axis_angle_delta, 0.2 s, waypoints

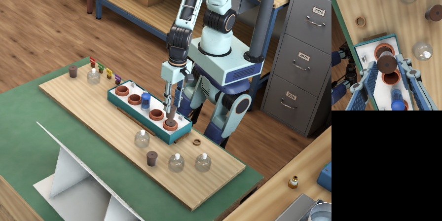R 415 254 174, 1 1 -100, 97 24 1, 39. Base. Camera 1220 1326 1230, -46 -63 -63, -84 53 9

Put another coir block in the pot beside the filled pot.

position: 0.6 -4.4 -0.9; rotation: -0.94 0.33 -0.02 0.3; gripper: 2.5
base: 0.0 0.0 0.0
